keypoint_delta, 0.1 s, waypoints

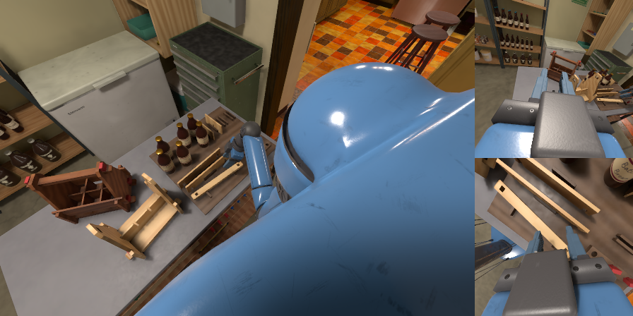R -49 764 472, -44 90 -3, -6 0 100, 47. L -452 433 -194, -53 13 84, 84 -5 54, 26. Base. Camera 878, 0 84 54, 100 0 0

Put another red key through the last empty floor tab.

R588509517487502527521502525 L500499500501501499501501500 B500501500
